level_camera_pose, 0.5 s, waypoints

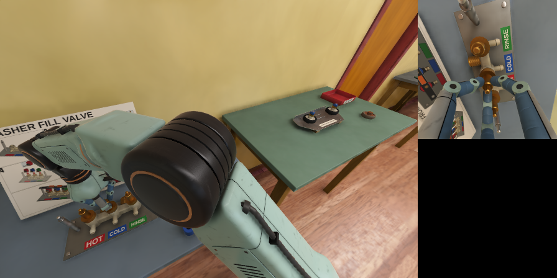R -340 485 234, 0 100 0, -29 0 -96, 15, tips 0 -15 146, 14 7 146, -14 8 146. Base. Camera 1516, 0 67 75, 100 0 0
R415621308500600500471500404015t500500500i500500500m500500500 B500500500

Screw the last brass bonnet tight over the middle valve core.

R415621308500600500402500482000t500510496i485493492m514492493
